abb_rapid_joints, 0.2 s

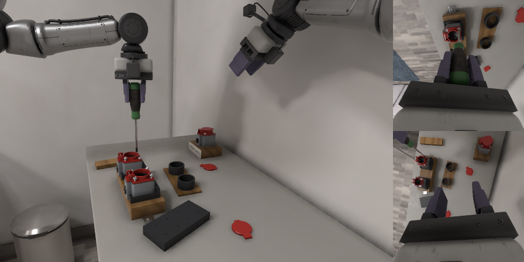R joints -19 37 -16 132 50 -62 -34, 294 -175 346, 29 60 -74, 91 -42 1, 50. L joints -1 26 -53 122 16 -100 86, 225 102 252, -2 -1 -100, 46 -89 -1, 29. Torso joints 691. Base. Camera -353 -271 372, 91 30 -30, 33 -94 4
T_ROB_R: MoveAbsJ [-19.3,37.4,-15.8,131.9,49.7,-62.4,-34.0], vmax, fine, tool0;
T_ROB_R: g_MoveTo 49.8;
T_ROB_L: MoveAbsJ [-1.2,26.1,-53.0,121.7,16.0,-99.7,86.4], vmax, fine, tool0;
T_ROB_L: g_MoveTo 28.8;
Set_torso [691.4];
Set_base [0.0,0.0,0.0];

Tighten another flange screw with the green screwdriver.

T_ROB_R: MoveAbsJ [-19.3,37.5,-15.8,132.0,49.8,-62.4,-33.9], vmax, fine, tool0;
T_ROB_L: MoveAbsJ [6.3,30.3,-62.2,121.2,20.8,-96.7,63.3], vmax, fine, tool0;
T_ROB_L: g_MoveTo 0.0;
Set_base [-0.1,-0.2,0.0];
